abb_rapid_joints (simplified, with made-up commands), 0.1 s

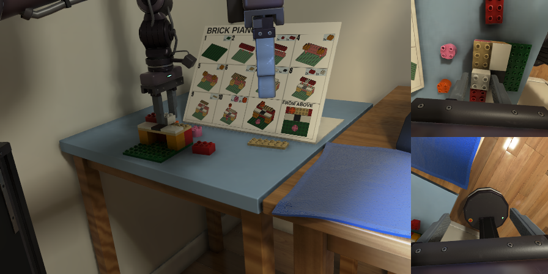R joints 4 -3 -42 99 2 -104 40, 373 44 1008, 0 0 -100, 0 -100 0, 110. L joints 25 83 -106 99 -10 -15 -114, 129 450 834, -1 0 -100, -48 -88 0, 40. Torso joints 944. Base. Camera 360 -494 1129, -13 93 -35, 99 11 -9
T_ROB_R: MoveAbsJ [4.4,-3.4,-42.0,98.9,1.6,-104.4,40.5], v10, fine, tool0;
T_ROB_R: g_MoveTo 110.0;
T_ROB_L: MoveAbsJ [24.8,83.4,-105.7,98.9,-10.1,-15.1,-114.3], v10, fine, tool0;
T_ROB_L: g_MoveTo 39.7;
Set_torso [943.8];
Set_base [0.0,0.0,0.0];

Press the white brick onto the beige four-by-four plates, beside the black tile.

T_ROB_R: MoveAbsJ [4.3,-3.4,-42.0,98.8,1.6,-104.3,40.5], v10, fine, tool0;
T_ROB_L: MoveAbsJ [24.7,83.9,-105.7,99.4,-9.3,-14.9,-114.6], v20, fine, tool0;
T_ROB_L: g_MoveTo 0.0;
